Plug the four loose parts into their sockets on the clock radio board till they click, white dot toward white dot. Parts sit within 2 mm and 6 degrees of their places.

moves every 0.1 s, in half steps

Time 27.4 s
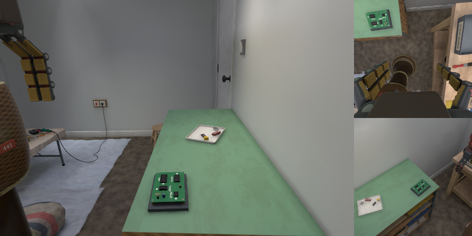C518 R428522326501600499491499400132e365378365

R497496501
B502501500
B507504500
B513507500
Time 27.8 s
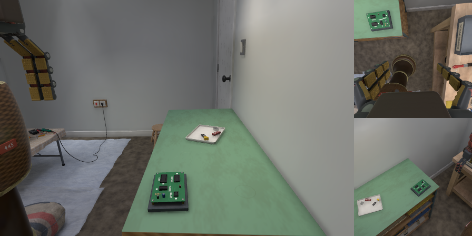C518 R430522327501600500490500400132e366378366

B519510500
B525513500
B529516500
B533519501
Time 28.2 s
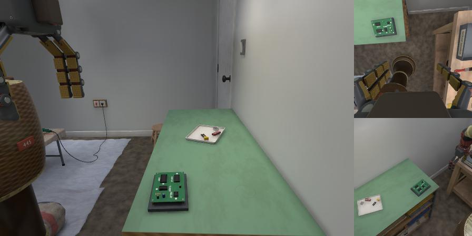C518 R443522332500600500491500400132e377378370

R495496503 B536520501
B537520500
B537520500
B536520500
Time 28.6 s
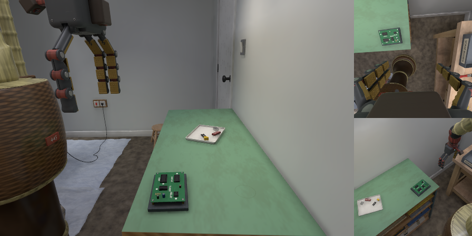C518 R457522339501600499491499400132e394378378

B534519500
B531517501
B526514501
B520511500
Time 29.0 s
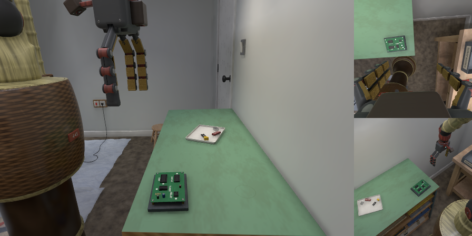C518 R473522346500600499491499400132e407378384

B514507500
B508504500
hold
hold
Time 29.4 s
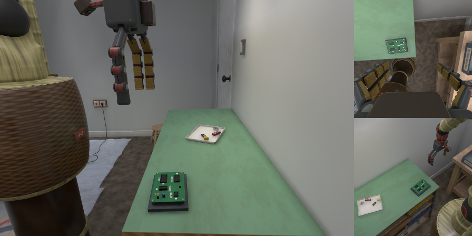C518 R475522347501600499491499400132e411378386

hold
hold
hold
hold
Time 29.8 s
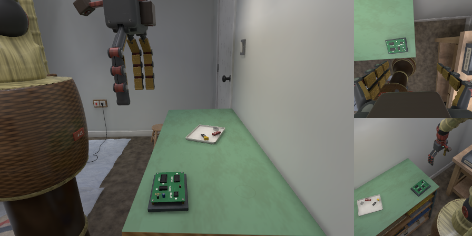C518 R475522347500600499491500400132e412378386

hold
hold
R499500510500502500460
R505506523500506500460
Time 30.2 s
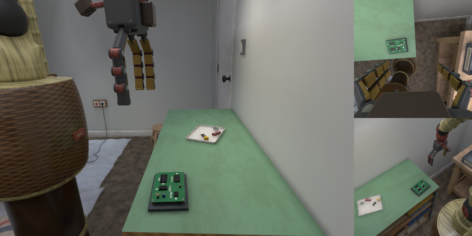C518 R476522348500600500490500401132e412378386

R519518552500514500460
R531528581500520500500
R537540602500524500500
R540546612501528498460
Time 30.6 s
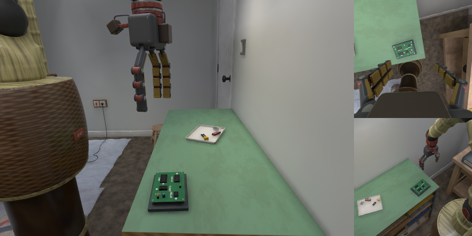C518 R483530366500600499473499404118e418381391

R541548614501528498460
R541548614501528498460
R541548614501530498460
R539548613503530499460
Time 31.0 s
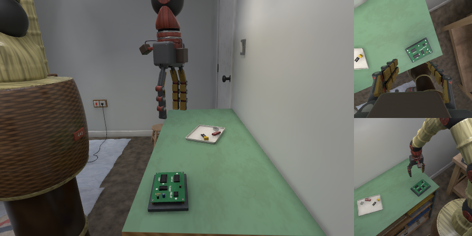C518 R492542391499600498452498412087e429387401

R539548613503528499460
R542548612503528499460
R542548612503530497460
R542548612501530496462
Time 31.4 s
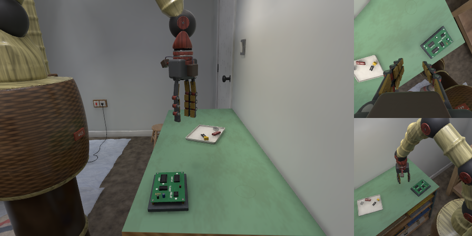C518 R501552412499600499436499423058e441396413

R542548612501530498500
R542548612503530499500
R542548610503530497500
R542548610503528497500
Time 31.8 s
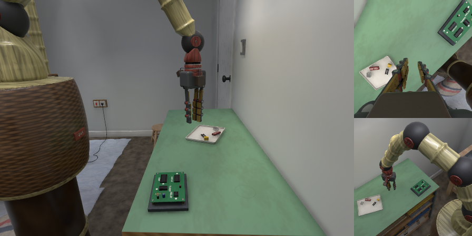C518 R512564440499600499419499442029e450408428

R542548610503528499500
R542548610503530499500
R542548610501530496500
R541548608501528496500
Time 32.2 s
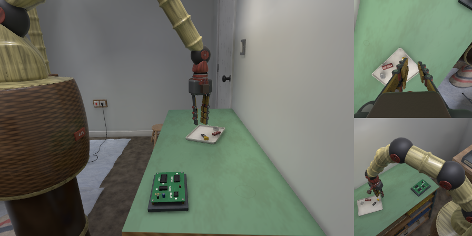C518 R521576464499600499408499461029e457423442

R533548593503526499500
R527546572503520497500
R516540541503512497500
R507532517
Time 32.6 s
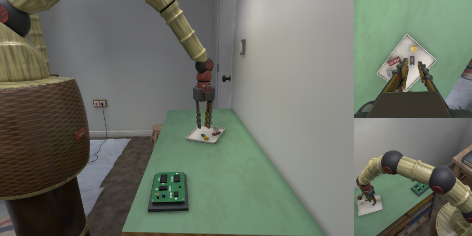C518 R526586478499600499404499473029e461437452

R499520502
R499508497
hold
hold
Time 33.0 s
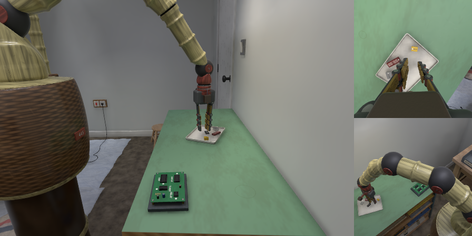C518 R526589478500600500404500473029e462440452

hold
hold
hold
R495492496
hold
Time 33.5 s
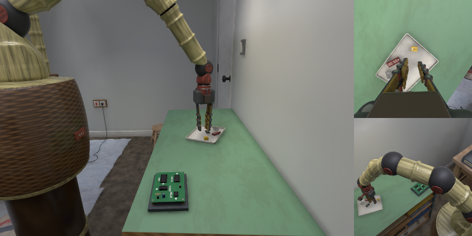C518 R526588478500600500404500472029e462439452

hold
hold
hold
R504496508500504500500
R510496520500508500500
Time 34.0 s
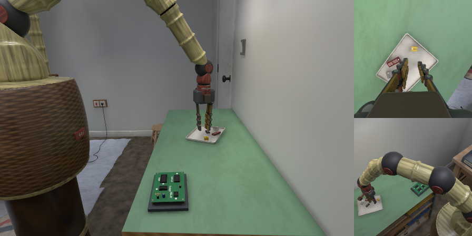C518 R527588479500600500404500474029e462440452

R523500541501514498500
R532506557501518498500
R525508548501514498500
R514506528501508498500
